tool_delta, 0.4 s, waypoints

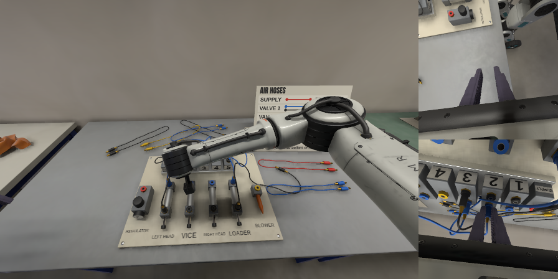R -73 424 375, -3 70 72, -100 0 -4, 12. L -466 316 114, 34 94 -1, 1 -1 -100, 27. Base. Head -1 44. Camera 515, 0 69 72, 100 0 0

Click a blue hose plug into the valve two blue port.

R507500506499502500488 L500499500501499501500
